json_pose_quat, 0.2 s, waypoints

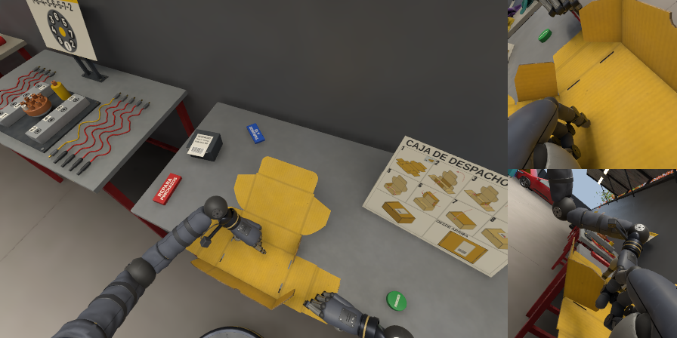R 415 -178 846, 1 54 -84, 3 84 54, 26, tips 16 18 107, 16 75 108, 6 44 74, -10 40 66, -21 39 60. L 514 86 814, 1 -1 -100, 1 100 -1, 69, tips 15 12 122, 15 -101 125, 6 -43 74, -10 -40 66, -21 -39 60. Base. Camera 315 -111 1702, 46 31 -83, 45 -89 -8
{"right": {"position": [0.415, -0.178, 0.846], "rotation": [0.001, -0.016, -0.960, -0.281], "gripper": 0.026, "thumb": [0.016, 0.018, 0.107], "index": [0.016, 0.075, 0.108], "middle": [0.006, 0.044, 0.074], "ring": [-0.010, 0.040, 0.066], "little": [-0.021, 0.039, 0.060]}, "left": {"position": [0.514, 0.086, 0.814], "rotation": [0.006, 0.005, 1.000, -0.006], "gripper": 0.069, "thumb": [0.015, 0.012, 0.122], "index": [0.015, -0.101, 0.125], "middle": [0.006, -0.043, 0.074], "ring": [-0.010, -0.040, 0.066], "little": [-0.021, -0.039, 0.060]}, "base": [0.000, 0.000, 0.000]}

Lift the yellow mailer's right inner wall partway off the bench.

{"right": {"position": [0.416, -0.208, 0.822], "rotation": [0.020, -0.044, -0.959, -0.279], "thumb": [0.017, 0.018, 0.107], "index": [0.016, 0.075, 0.107], "ring": [-0.010, 0.041, 0.067], "little": [-0.021, 0.039, 0.059]}, "left": {"position": [0.511, 0.088, 0.802], "rotation": [0.000, 0.004, 1.000, 0.000], "gripper": 0.054, "thumb": [0.019, 0.009, 0.123], "index": [0.017, -0.093, 0.127], "little": [-0.021, -0.039, 0.059]}}
